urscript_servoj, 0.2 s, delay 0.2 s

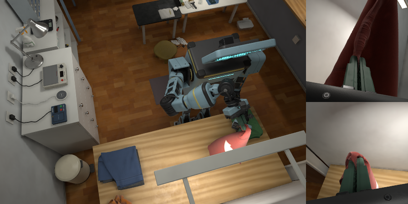R joints 124 30 -61 93 73 -90 44, 500 -110 1495, 81 27 -53, 32 -95 1, 2. L joints 16 -5 -19 115 64 -21 -56, 482 6 1173, 70 -59 42, -64 -77 -1, 3. Torso joints 516. Base. Camera 705 -596 2414, -42 10 -90, 24 97 -1
servoj([2.1668, 0.5159, -1.0587, 1.6242, 1.2734, -1.5780, 0.7730]) # right
rq_move(249) # right
servoj([0.2860, -0.0851, -0.3353, 2.0143, 1.1184, -0.3738, -0.9769]) # left
rq_move(249) # left
set_torso([0.516])
set_base([0.000, 0.000, 0.0000])

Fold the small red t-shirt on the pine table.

servoj([2.0632, 0.6558, -0.9959, 1.7379, 1.3546, -1.4902, 0.6549]) # right
rq_move(255) # right
servoj([0.3197, -0.0924, -0.2382, 2.1568, 0.8303, -0.6556, -0.6294]) # left
rq_move(255) # left
